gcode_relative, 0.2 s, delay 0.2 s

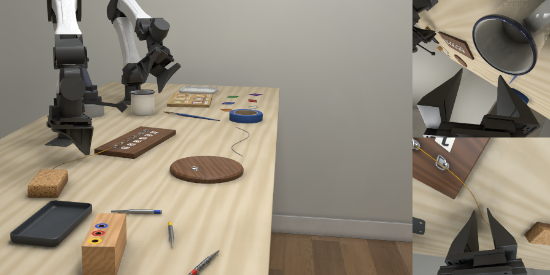R 196 -505 29, -6 -6 -100, 63 -78 1, 24. L 215 37 109, 33 -73 -60, 52 67 -52, 75. Camera 753 -1812 432, -18 95 -26, 98 19 1

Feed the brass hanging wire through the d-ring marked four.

T1 G91 G1 X-1.2 Y2.1 Z-7.2 A0.3 B0.2 C0.0 S24.0
